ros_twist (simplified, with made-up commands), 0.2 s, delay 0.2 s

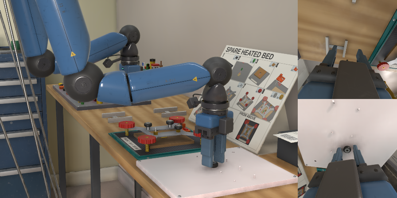R 467 -336 20, -1 0 -100, -93 -37 1, 37. L 447 226 75, 0 1 -100, -1 -100 -1, 64. Base. Camera -97 -1289 405, 37 91 -20, 93 -38 0

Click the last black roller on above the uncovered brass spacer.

right_twist: {linear: {x: 0.000, y: 0.000, z: -0.002}, angular: {x: 0.00, y: 0.00, z: 0.00}}
right_gripper: {position: 0.037}
left_twist: {linear: {x: 0.000, y: 0.000, z: 0.000}, angular: {x: 0.00, y: 0.00, z: 0.00}}
left_gripper: {position: 0.064}
cmd_vel: {linear: {x: 0.000, y: 0.000}, angular: {z: 0.00}}
